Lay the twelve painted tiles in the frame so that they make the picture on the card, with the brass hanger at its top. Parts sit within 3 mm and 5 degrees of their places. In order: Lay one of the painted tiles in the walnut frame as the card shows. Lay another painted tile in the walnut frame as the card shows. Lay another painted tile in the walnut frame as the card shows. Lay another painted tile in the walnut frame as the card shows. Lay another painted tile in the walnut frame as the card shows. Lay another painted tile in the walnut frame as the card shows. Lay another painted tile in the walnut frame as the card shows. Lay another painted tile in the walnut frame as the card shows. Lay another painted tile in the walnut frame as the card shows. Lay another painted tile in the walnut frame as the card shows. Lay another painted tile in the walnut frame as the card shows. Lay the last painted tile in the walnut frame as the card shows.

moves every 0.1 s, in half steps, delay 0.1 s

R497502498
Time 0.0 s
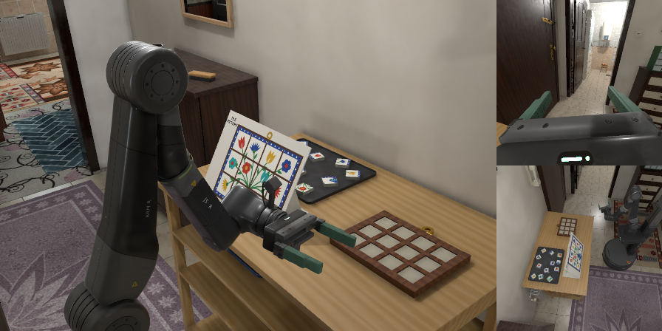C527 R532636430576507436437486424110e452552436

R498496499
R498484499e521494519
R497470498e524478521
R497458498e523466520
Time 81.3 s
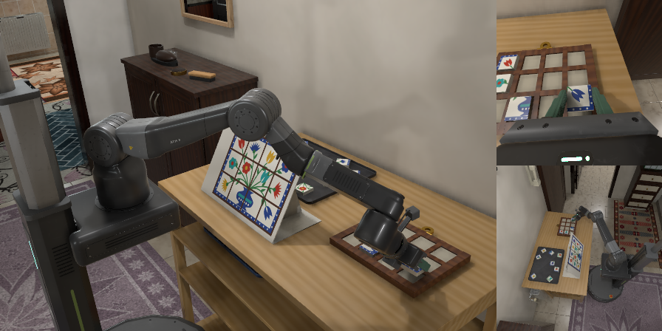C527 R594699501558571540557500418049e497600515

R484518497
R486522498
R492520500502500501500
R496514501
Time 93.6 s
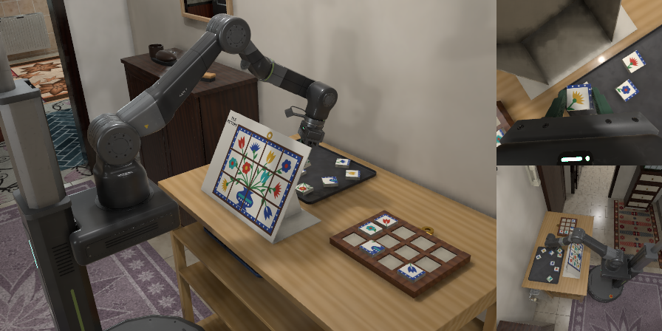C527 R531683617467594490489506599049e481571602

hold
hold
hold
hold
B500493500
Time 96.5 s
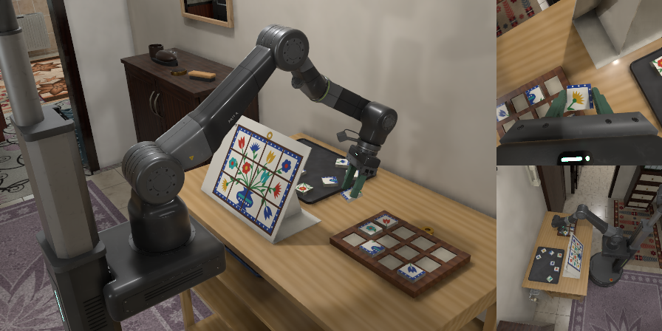C527 R562683559461590481472508596049e512570555

R487518419492464525500
R487530421494466527500
R487546431494472527500
R489556447494480525500
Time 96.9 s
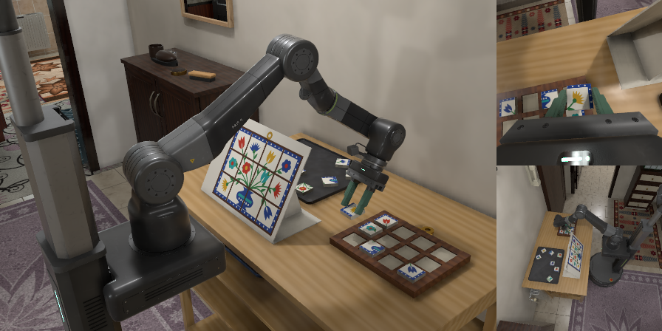C527 R560689542451580467448503585049e519579552

R493554469497488518500
R494544486497492510500
R495528496
R496518501
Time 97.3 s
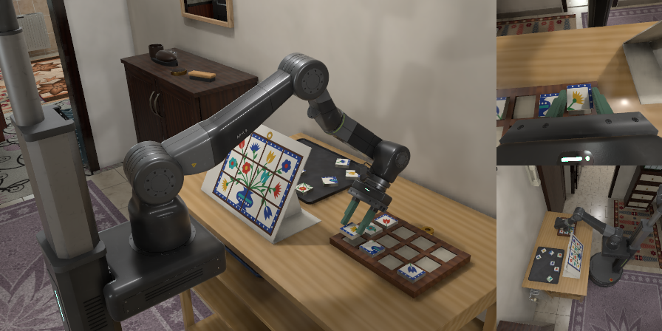C527 R559698538446575462442500582049e523587552

R498508501500500500500
hold
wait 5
R497500503
hold
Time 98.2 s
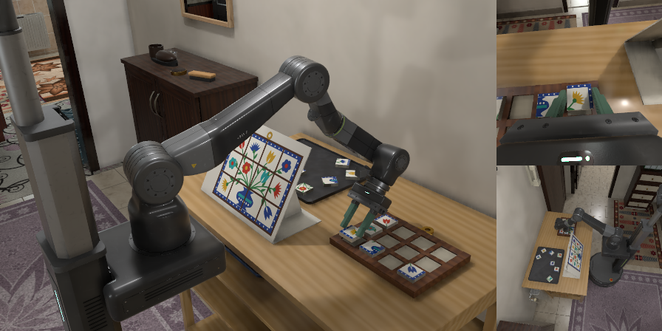C527 R559699538445574461442500582049e524589553

hold
hold
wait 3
R504508501
R512514502498502499500
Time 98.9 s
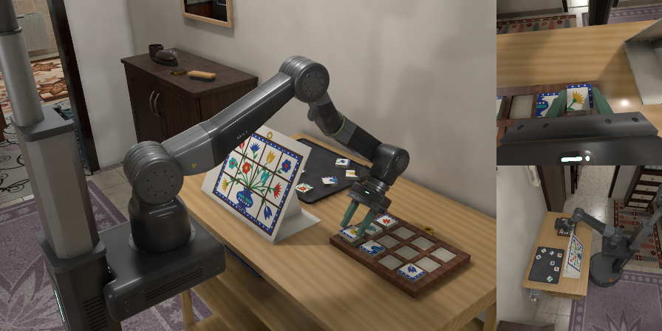C527 R559699538445574461442500582049e524589553

R510518501
R502518501
R498514499500500500500
R498510499
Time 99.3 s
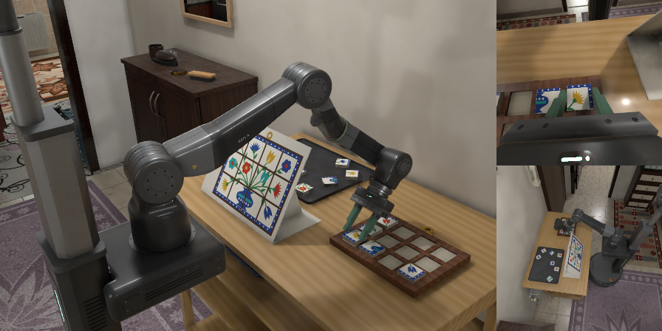C527 R561703538445574461443501582049e526593553

R498506501
hold
hold
R498502501500500500514
R498502501500500500505
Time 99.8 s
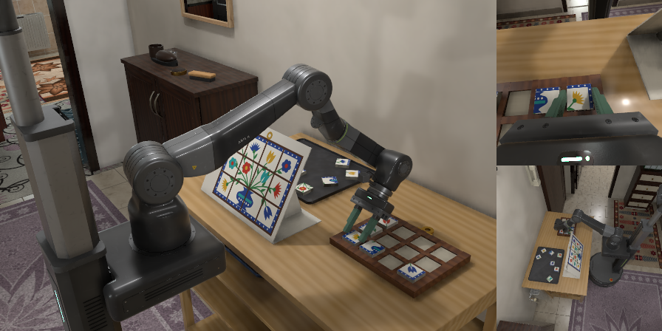C527 R561704538445574461443501582049e526595553

hold
hold
hold
hold
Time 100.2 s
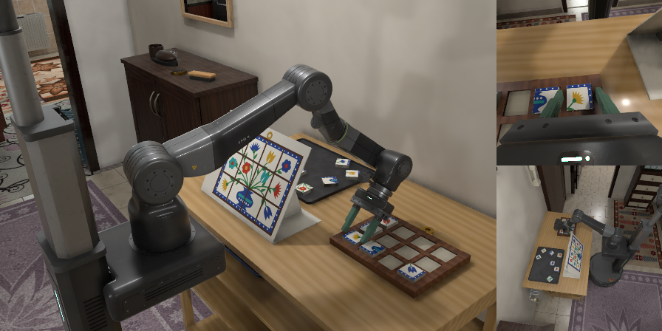C527 R561704538445574461443501582054e526595553

hold
hold
R496496501
R496490501
R498480501
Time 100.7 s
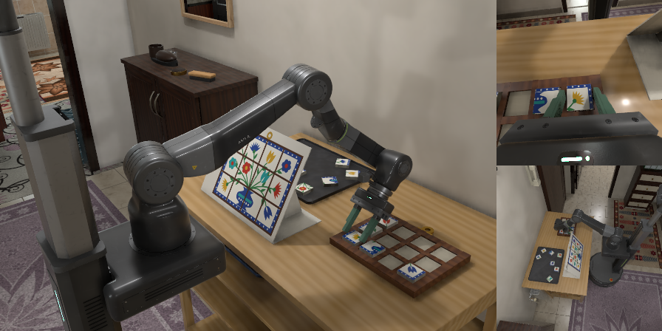C527 R561703538445574461443501582054e526595553

R498470501
R497456503501498498500
R496440507501496496500
R490426520504488495506
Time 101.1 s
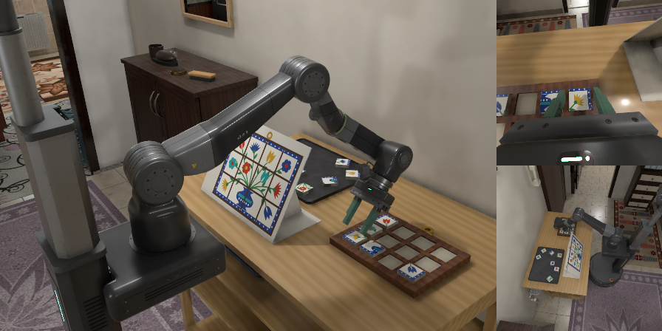C527 R561694539446575461442501581054e523586552

R485416537504478493500
R478416560505468491500
R470422577506456494500
R465434588506450495500
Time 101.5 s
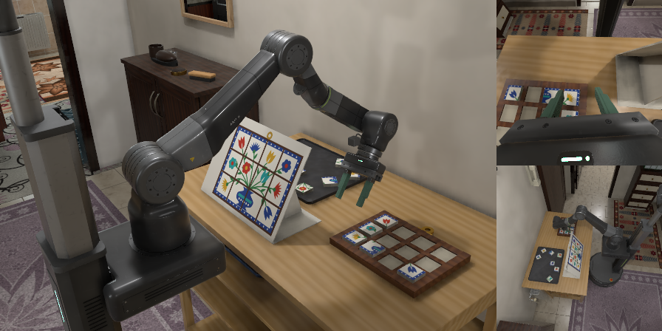C527 R557676550461579454425501566060e510570559

R463446593504446495500
R464458598504446495500
R463466600503446497500
R463472600502444499500
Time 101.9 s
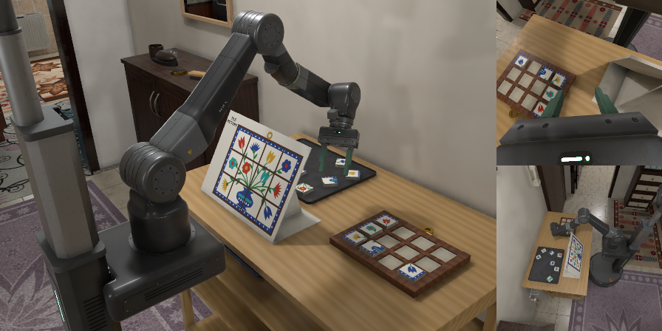C527 R549666571484582445405502531060e494561569

R463476602501444498500
R462484603501446498500
R462488605501446498500
R461492607501446498500
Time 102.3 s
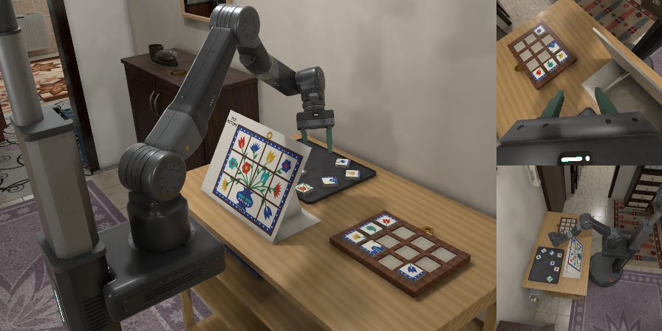C527 R542661593509582443401503489060e480560579

R460496611501446498500
R459500615499444498500
R458504617499444496500
R458510619499446496500
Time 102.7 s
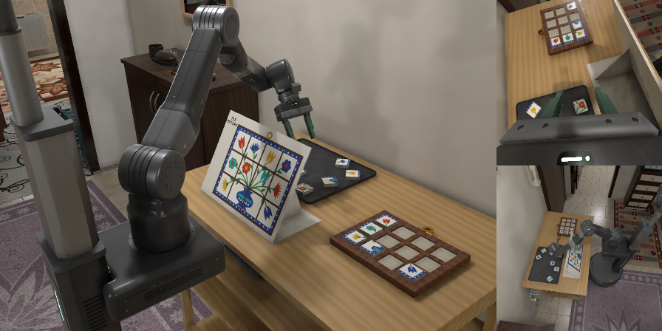C527 R534660614530581450411504454060e470561586

R458512619497448497500
R458518619495450496500
R458524619495450494500
R458530619498452493500
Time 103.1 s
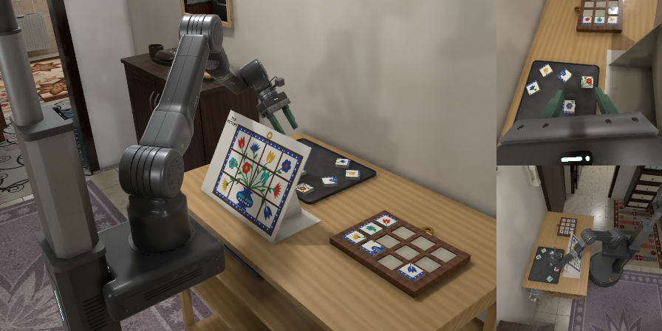C527 R523664643551579465439504421060e457571598

R458536617496454493500
R459546615495456494500
R460554611495458494500
R462564605496462493500
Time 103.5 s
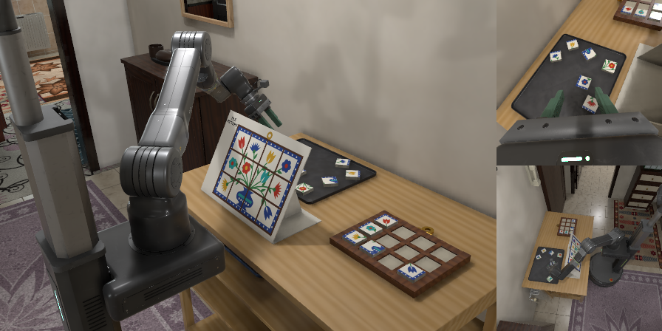C527 R515672664562576479464503407060e451581605

R464576598497466491500
R471586583498472493500
R478588564497478495500
R487580544499486496500
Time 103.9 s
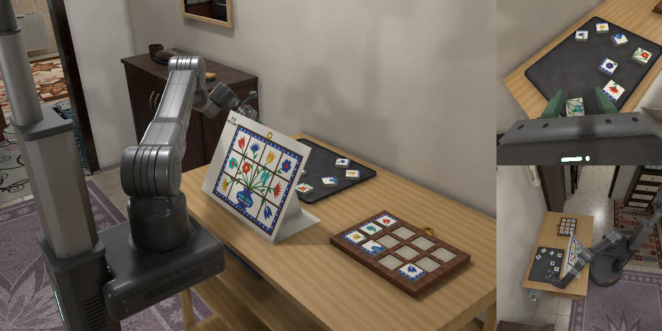C527 R507690684570571492489500401060e444606615

R494568527499494498500
R500548515500498500500
R501530509500498500500
R500514506
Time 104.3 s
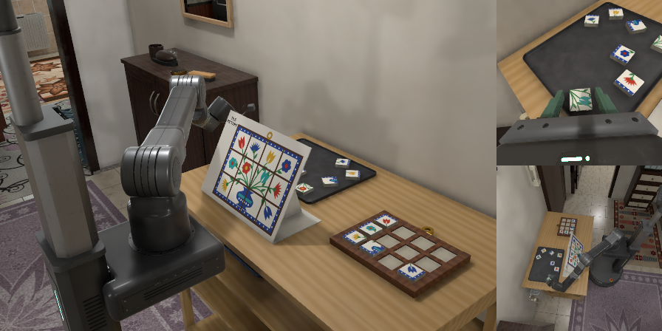C527 R506700687570571494492500400060e443617616

hold
hold
hold
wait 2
R503522505
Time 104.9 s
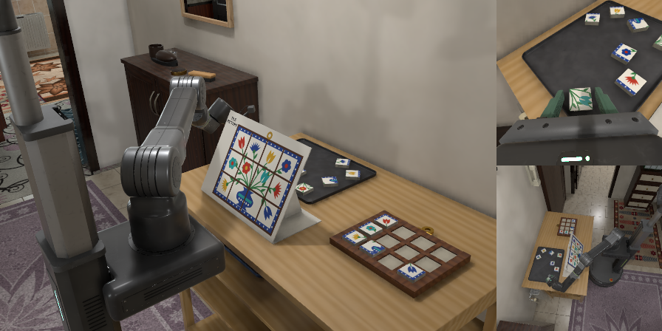C527 R506701687570571495492500400060e443617616

R505536506501502498500
R503534505
R500522506
R500514506
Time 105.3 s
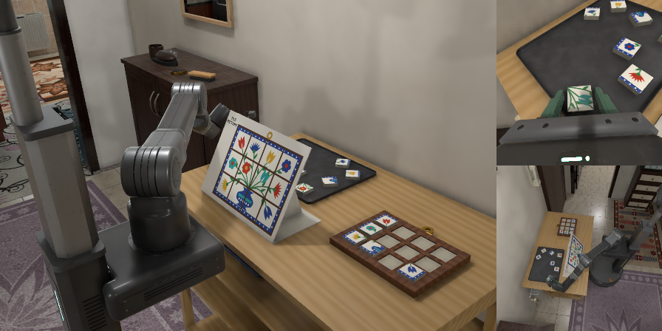C527 R507707686571570494491500400060e444623617

R500510506
hold
R498504506
R498504506500500500460
R500504506500500500460
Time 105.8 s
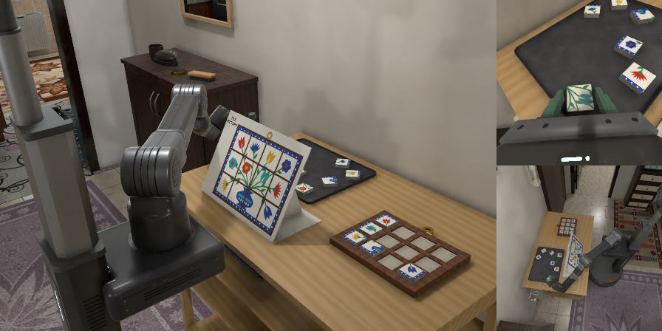C527 R507708686571570494492500400060e444624617

R500502506500500500460
hold
R498502508500500500460
R498502506500500500490
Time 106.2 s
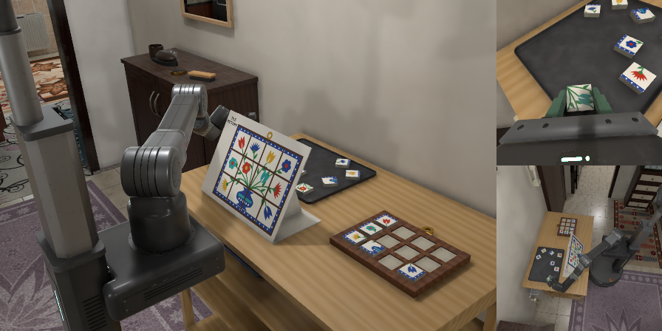C527 R507708686570571494492500400049e444624617

R500502506500500500490
R500502506500500500490
hold
hold
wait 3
